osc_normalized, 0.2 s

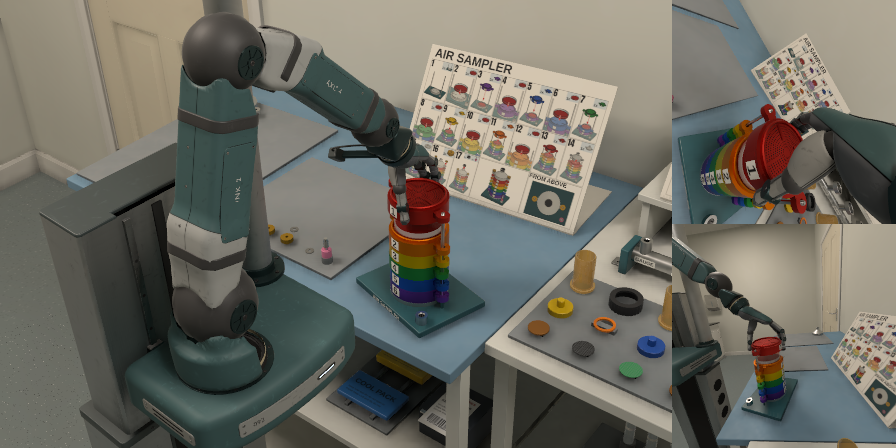R 27 470 212, 17 5 -98, -29 96 0, 96, tips 16 -4 125, 21 112 119, 4 112 122. Base. Camera 883 -574 1085, -59 58 -56, 73 68 -6

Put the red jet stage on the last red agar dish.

[-0.001, -0.003, -0.015, 0.000, 0.000, 0.000, -0.79, 0.000, 0.000, 0.000, 0.000, 0.000, 0.000, 0.000, 0.000, 0.000, 0.000, 0.000, 0.000]
